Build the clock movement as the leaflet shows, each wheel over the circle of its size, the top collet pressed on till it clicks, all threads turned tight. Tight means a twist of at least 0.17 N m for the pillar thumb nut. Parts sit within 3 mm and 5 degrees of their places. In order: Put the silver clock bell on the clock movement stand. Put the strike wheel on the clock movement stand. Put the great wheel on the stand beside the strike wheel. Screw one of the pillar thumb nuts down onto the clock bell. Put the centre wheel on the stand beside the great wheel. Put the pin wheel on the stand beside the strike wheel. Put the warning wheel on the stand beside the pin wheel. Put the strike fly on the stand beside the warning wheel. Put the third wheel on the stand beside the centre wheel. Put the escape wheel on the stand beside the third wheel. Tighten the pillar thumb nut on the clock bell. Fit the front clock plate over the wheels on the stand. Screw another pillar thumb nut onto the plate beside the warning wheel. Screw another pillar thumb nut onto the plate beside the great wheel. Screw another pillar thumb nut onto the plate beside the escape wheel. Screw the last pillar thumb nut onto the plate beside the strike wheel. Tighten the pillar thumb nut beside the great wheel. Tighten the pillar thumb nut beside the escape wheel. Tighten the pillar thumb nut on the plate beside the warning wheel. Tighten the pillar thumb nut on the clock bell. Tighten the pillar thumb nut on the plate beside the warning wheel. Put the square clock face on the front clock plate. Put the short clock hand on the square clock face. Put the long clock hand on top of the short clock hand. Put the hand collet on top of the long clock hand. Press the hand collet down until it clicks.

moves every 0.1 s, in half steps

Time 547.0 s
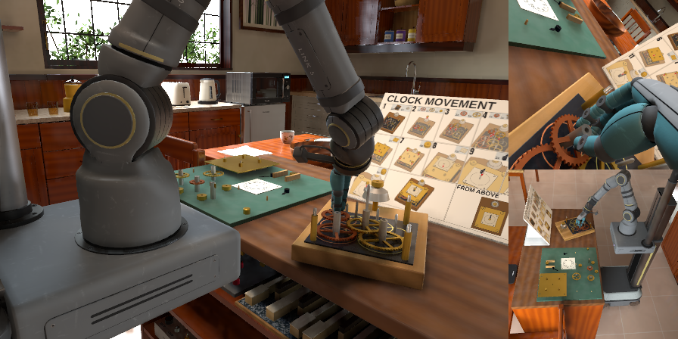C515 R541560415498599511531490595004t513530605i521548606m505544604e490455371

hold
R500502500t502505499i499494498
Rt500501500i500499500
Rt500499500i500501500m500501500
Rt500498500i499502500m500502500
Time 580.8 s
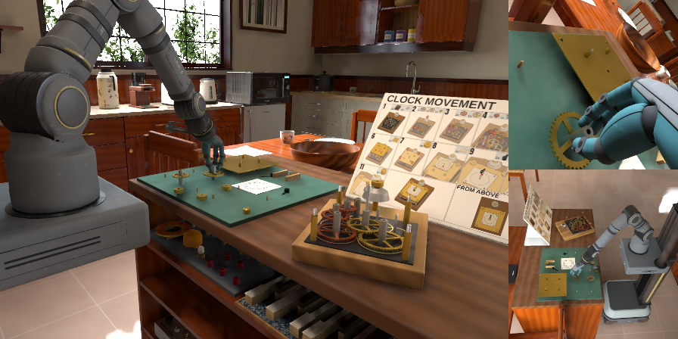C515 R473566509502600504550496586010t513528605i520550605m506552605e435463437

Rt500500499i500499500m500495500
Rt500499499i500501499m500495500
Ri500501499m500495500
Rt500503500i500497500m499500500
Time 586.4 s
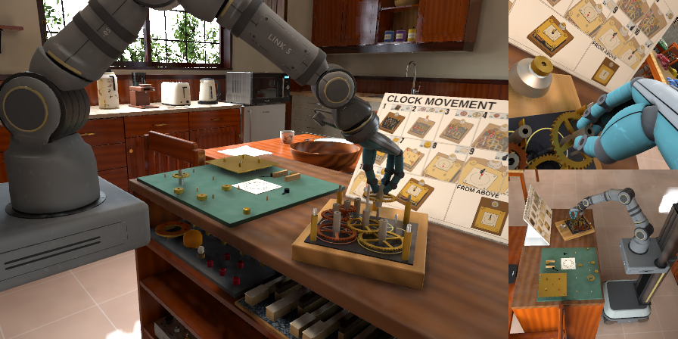C515 R560550415505600501598495521005t512530604i520547605m505547605e465466397

R500514502501500494500
R498514500
R498514500t501507498i499494498
R500514500500500498500
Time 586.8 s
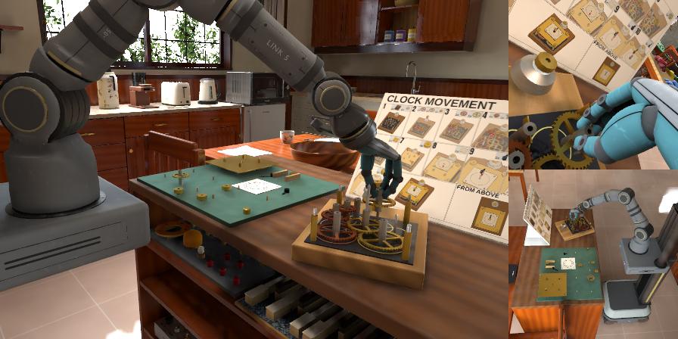C515 R560552415507600502598493521005t512530604i520547605m505547605e465466397

R500514500
R500514500
R500514500
R500516500
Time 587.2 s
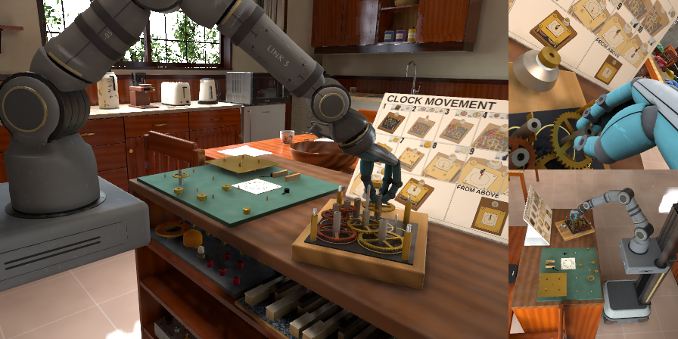C515 R560555415508600502597492521005t512530604i520547605m505547605e466467396

R500516500
R500516500
R500514502
R500514502
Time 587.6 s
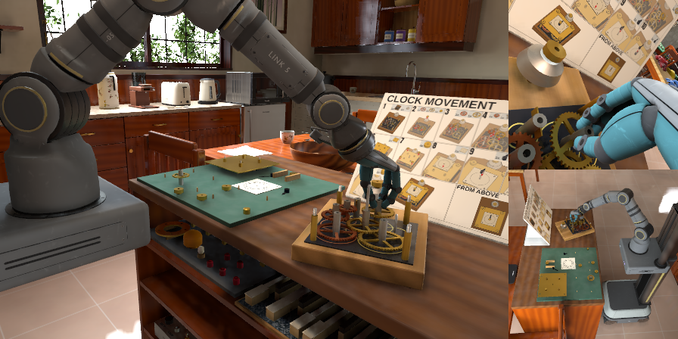C515 R560557415508600502597492521005t512530604i520547605m505547605e467468396

R500514502
R500514500
R500514500
R500510500
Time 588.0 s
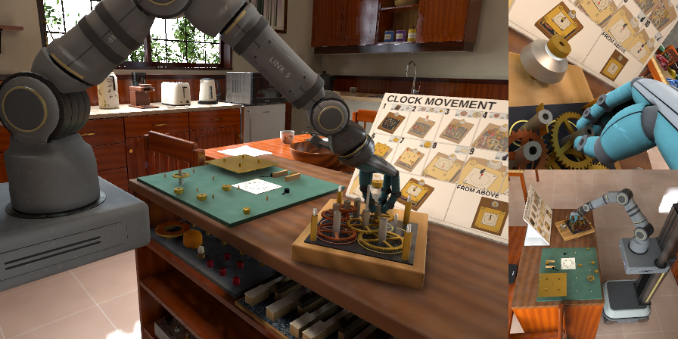C515 R560559415508600502597492521005t512530604i520547605m505547605e468469396

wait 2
Rt500505499i499496499
Rt500501500i500499500m500499500
Rt500499500i500501500m500501500
Rt500499500i500502500m500502500
Rt500498500i500502500m500502500
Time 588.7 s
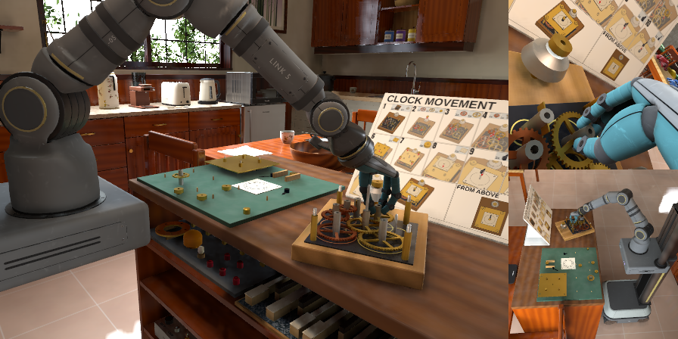C515 R560560415508600502597492521008t512528604i521549606m505548605e468470396

Rt500497500i500503500m500503500
Ri500503500m500503500
Rt500499500m500503500
Rt501500500i500503500m500503500
hold
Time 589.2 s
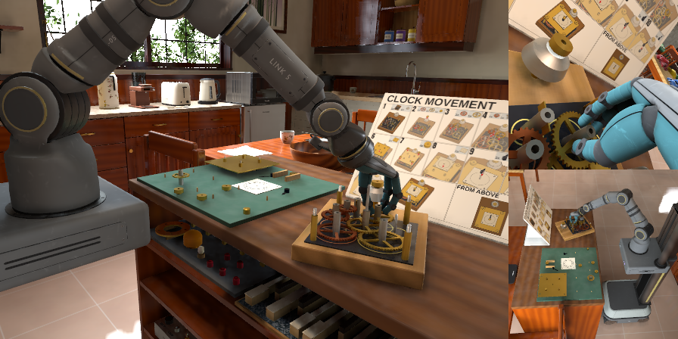C515 R560560415508600502597492521014t512526604i521552606m505552605e468470396

R500496500
R500478500i499500500
R497456504
R485428520500494500500
